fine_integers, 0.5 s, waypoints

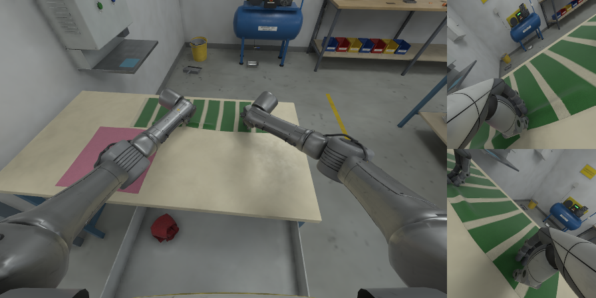R 820 -122 837, -1 0 -100, 98 21 -1, 16, tips 16 35 134, 25 67 135, 7 67 135, -11 68 131. L 852 189 835, -2 -1 -100, -100 0 2, 6, tips 17 -42 132, 24 -63 134, 7 -65 134, -11 -63 131. Base. Head 0 50. Camera 132 0 1482, 64 0 -77, 0 -100 0
81979,-12204,83653,-19729,-24320,50,1624,1591,3456,13430,2487,6716,13550,660,6684,13546,-1120,6787,13117,85223,18904,83484,22107,-22041,-88,552,1733,-4206,13214,2389,-6271,13378,665,-6483,13389,-1131,-6347,13134,0,0,0,-13,8775

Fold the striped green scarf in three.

80829,-23224,83328,-19775,-24162,142,1864,1597,3315,13461,2481,6760,13603,658,6679,13561,-1122,6782,13119,84047,7974,83123,22060,-22020,-131,648,1667,-4010,13303,2466,-6323,13438,660,-6323,13477,-1130,-6058,13135,-10,5,-1,-12,8769
